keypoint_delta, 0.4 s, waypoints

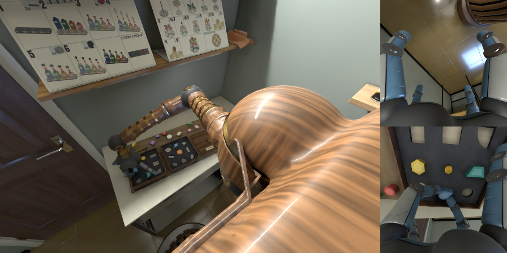R -341 809 384, 0 100 0, -22 0 -97, 26, tips 0 -23 179, 139 0 164, 0 23 179, -141 0 162. L -456 591 -491, 0 100 0, 68 0 73, 195, tips 0 110 179, 110 0 179, 0 -110 179, -110 0 179. Base. Head -47 47. Camera 855, 0 73 68, 100 0 0

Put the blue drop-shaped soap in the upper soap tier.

R500502500500500495502500504t500501499i505500495m500498499r499500499 L500500500500500500500500500 B500500500 E500500
